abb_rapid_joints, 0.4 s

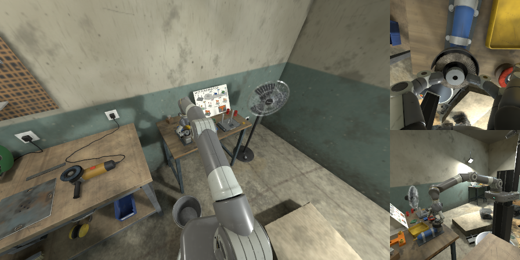R joints -7 69 0 40 -24 84 46, 813 96 120, 0 0 -100, 46 -89 0, 47, tips 0 -36 158, 30 125 157, 0 34 160, -30 125 157. Torso joints 820. Base. Head -8 43. Camera 22 144 876, 73 -11 -68, -15 -99 0
MoveAbsJ [-7.2,68.9,0.1,40.2,-24.4,84.1,45.7], vmax, fine, tool0;
g_MoveTo 47.4;
Set_thumb [0.0,-36.3,157.5];
Set_index [30.3,124.5,157.1];
Set_middle [0.0,34.4,160.3];
Set_ring [-30.3,124.7,156.9];
Set_torso [820.4];
Set_base [0.0,0.0,0.0];
Set_head [-8.5,42.5];

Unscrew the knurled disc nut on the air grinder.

MoveAbsJ [-9.6,69.2,-6.9,40.2,-17.3,84.2,84.9], vmax, fine, tool0;
g_MoveTo 37.8;
Set_thumb [0.0,-32.2,158.1];
Set_index [30.3,124.9,157.3];
Set_middle [0.0,28.2,160.3];
Set_ring [-30.3,123.9,157.1];
Set_head [-8.4,42.5];
